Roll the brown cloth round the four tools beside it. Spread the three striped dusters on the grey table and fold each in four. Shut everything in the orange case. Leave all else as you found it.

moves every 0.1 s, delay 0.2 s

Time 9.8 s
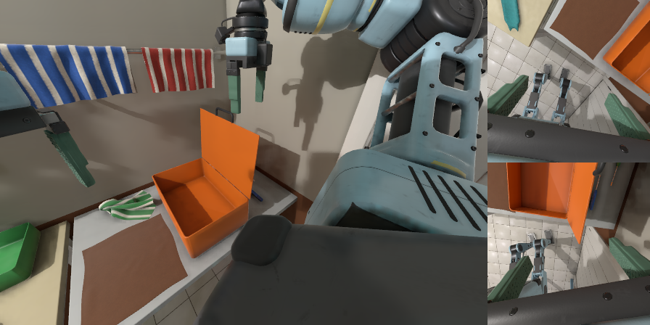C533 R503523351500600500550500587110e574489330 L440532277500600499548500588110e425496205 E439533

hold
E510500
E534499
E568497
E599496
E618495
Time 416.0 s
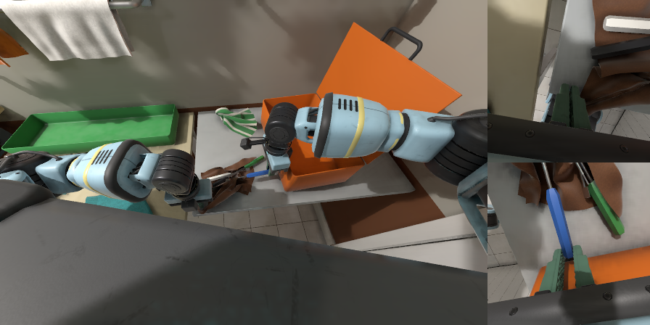C557 R523617319500600500480500598015e591546288 L465623291500600500599500513002e388572289 E509557

R498499506500495500500
R499499506500495500500
R499499505500495500500 L499499500
R498499505500495500500
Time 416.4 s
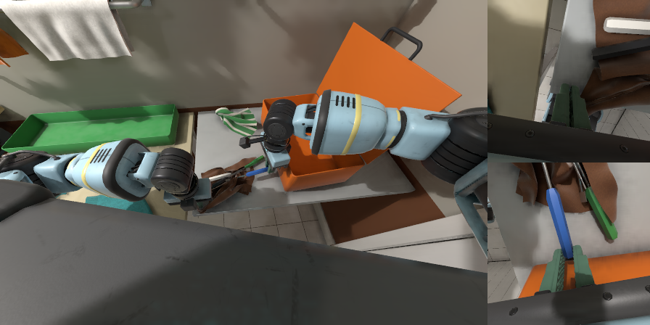C557 R522617321500600500472500596015e589545289 L465623291500600499599500513002e388572289 E509557

R498499506500495500500 L499499500
R498499506500495500500
R498499505500495500500 L499499500
R498499505500495500500
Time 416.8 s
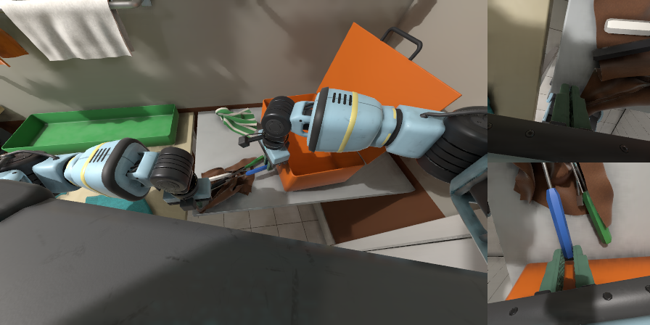C557 R521617324500600500465500594015e588545290 L464623291500600499599500513002e388572289 E509557

R498499505500495500500e497496501 L499499500
R498500506500495500500
R498500506501495500500
R498500505500495500500 L499500500
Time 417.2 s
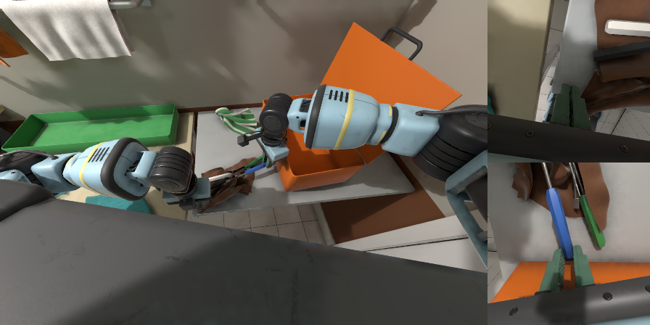C557 R520616326500600500458500591015e585545290 L464622292500600499599500513002e387571289 E509557

R498499505500495500500 L499499500
R498499505500495500500 L499499500
R499500506500495500500 L498499500
R499500506500495500500 L498499500
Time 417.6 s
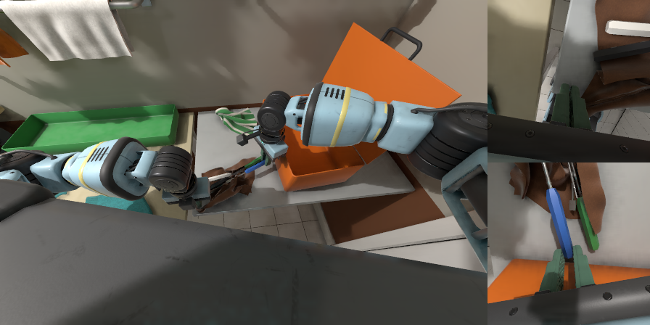C557 R519616328500600500451500587015e584545291 L464622292500600499599500513002e387571289 E509557

R500500505501496500500 L497499499
R502499504 L496499497
R504500503 L495499496
R505500504500500500500 L494499496
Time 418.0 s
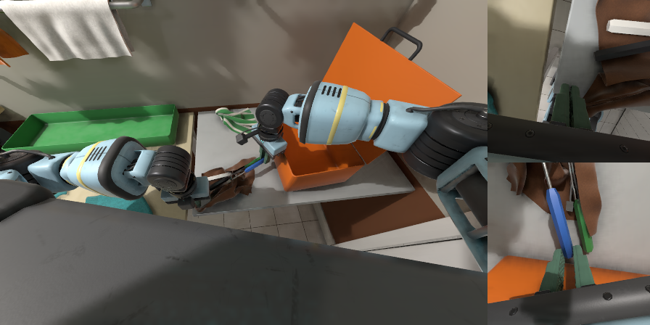C557 R519616330500600500445500584015e583545291 L463622292500600499599500513002e386571289 E509557

R506500504 L494499496
R506499504 L494499496
R506500503 L494499496
R500500500500500500500 L500500500500500500500
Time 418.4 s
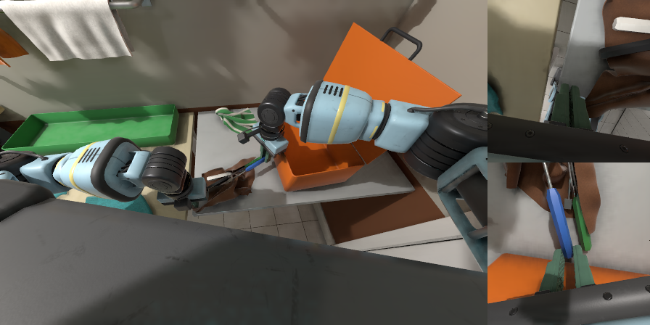C557 R520616331499600500445500583015e583545291 L461621291501600500599499513003e384570287 E509557

R498500499500500500500 L502501501500500500500
hold
hold
hold
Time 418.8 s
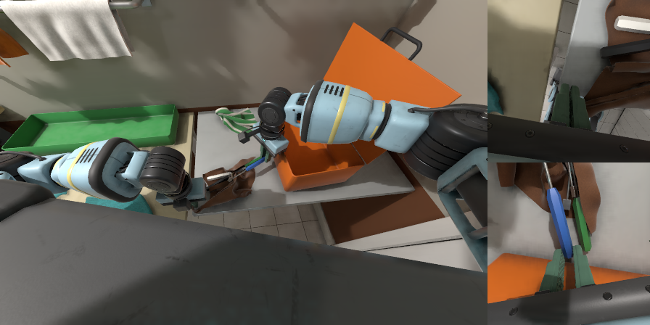C557 R519616331499600500445499583015e583545291 L461621291501600500599499513002e384570287 E509557

hold
hold
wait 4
R502500500501501499500 L499501500500501501500
R502499500 L498501499
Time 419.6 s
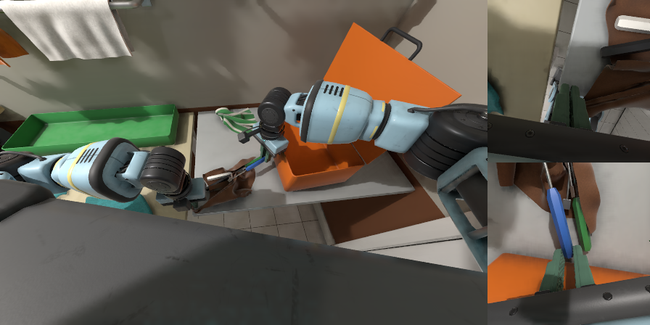C557 R519616331499600500445499583015e583545291 L461621290501600500599499513002e384570287 E509557

R502498501500500499500
R503498501 L498501498
R503497501 L497501498
R503497501 L497501498
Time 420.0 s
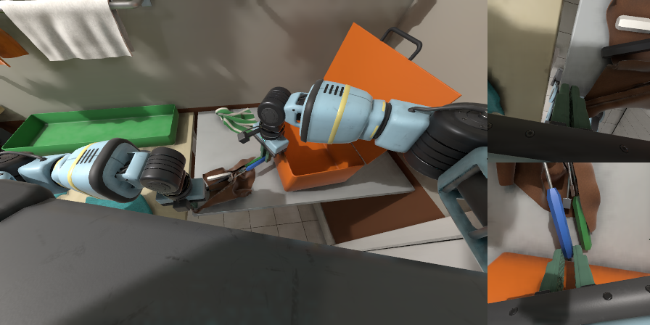C557 R520616331500600500445500583015e583545291 L461621290501600500599499513002e384570287 E509557

R502497502 L497501498
R503498502 L497501498499501502500
R503497502 L497501498
R503497502 L497501498
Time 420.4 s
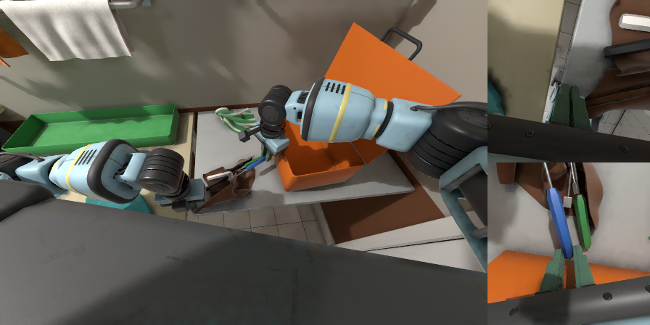C557 R520615331499600500445500583015e584545291 L460622290500600500599500513002e384570287 E509557

R503497502 L496501498
R504497502 L496501497
R504497503 L497501497
R504497503 L497502497
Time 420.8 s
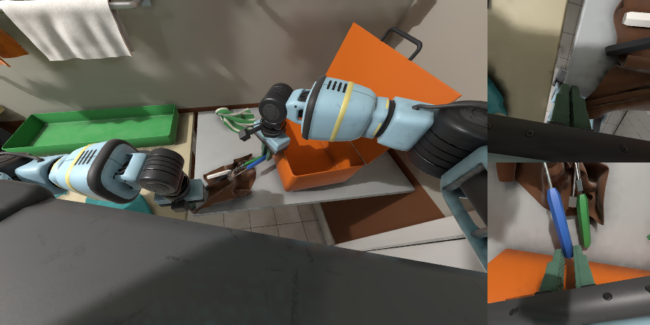C557 R521614331499600500445500583015e584544291 L459622290500600500599500513002e383570287 E509557

hold
L497501497
hold
hold
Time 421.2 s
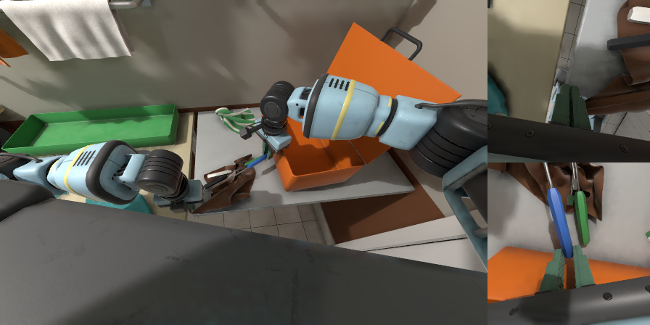C557 R521613332499600500445500583015e584544291 L459622290499600500599501513002e383570286 E509557

hold
hold
hold
hold
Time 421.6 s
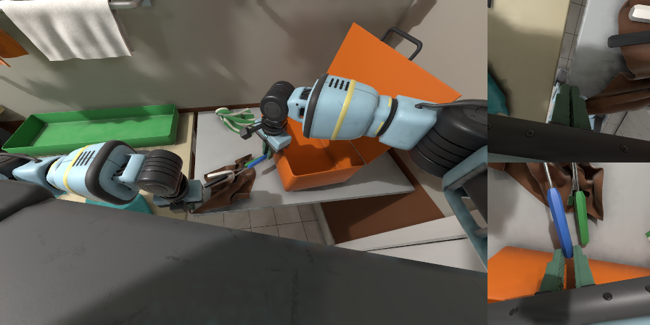C557 R521613332499600500445500583015e584544291 L459622289499600500599501512002e383570286 E509557

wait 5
R502499501 L498501498
R502498501 L497501497
L496501497
R502498501 L496501497500500501500
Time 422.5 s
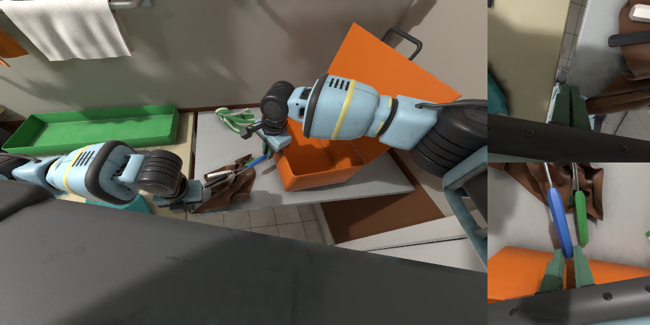C557 R521613332499600500445500583015e584544291 L458622289500600500599501512002e382570286 E509557

L496501497
R502498502 L496501497
L497501498
R501498500 L497501498
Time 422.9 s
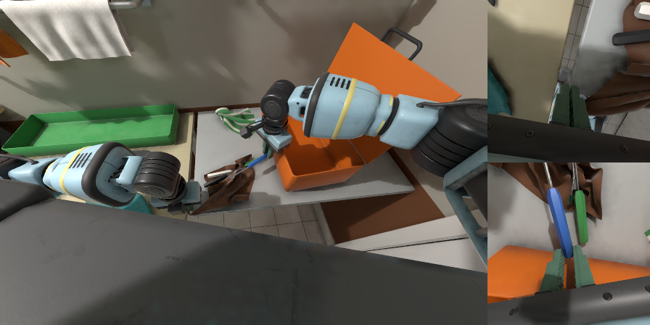C557 R522612332500600500445500583015e584543291 L457622288499600500599501513002e381569285 E509557

R501498500 L497500498
L498500499
R499499500 L498500499
R499499500 L498500499
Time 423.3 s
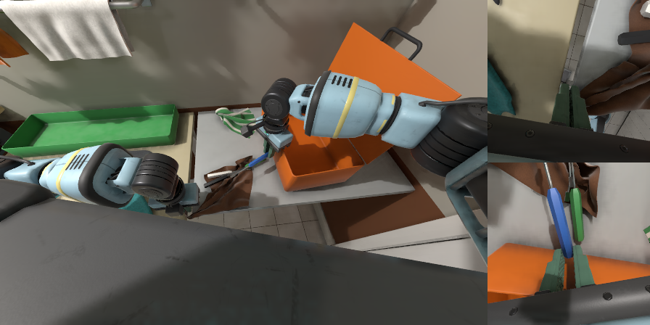C557 R522611333500600500445500584015e585543291 L456622288499600500599501512002e380569284 E509557

R500499500 L498500499
R500499500
hold
hold
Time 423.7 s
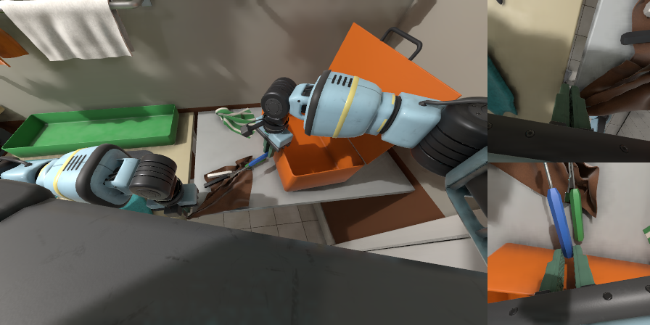C557 R522611333500600500445500584015e585543291 L455623287499600500599501512002e380569284 E509557

hold
R499500498500502501500
R497499494500504501500
R495499489499508502500
R493498486498511503500
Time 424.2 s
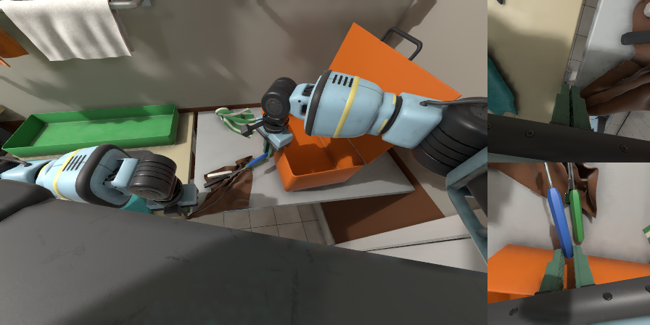C557 R521611332499600500447499585015e585543291 L455623287499600500599501512002e380569284 E509557

R491498483498513503500
R490498481499514503500
R490498481499514504500e506499498
R489498482498514504500
